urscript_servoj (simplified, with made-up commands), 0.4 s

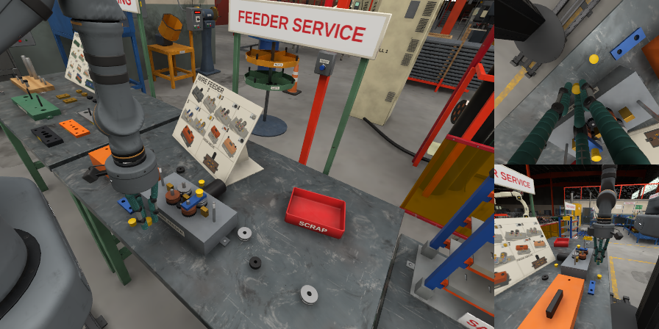R joints -88 86 43 139 2 -3 -6, 313 165 879, 0 0 -100, -12 99 0, 19. Torso joints 847. Base. Camera 178 -286 1385, 60 53 -60, 70 -71 7
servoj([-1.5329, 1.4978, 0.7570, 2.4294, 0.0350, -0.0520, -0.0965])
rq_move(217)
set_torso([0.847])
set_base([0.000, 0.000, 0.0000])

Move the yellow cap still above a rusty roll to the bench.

servoj([-1.6048, 1.5400, 0.9305, 2.3936, 0.0459, -0.2142, 0.0046])
rq_move(237)
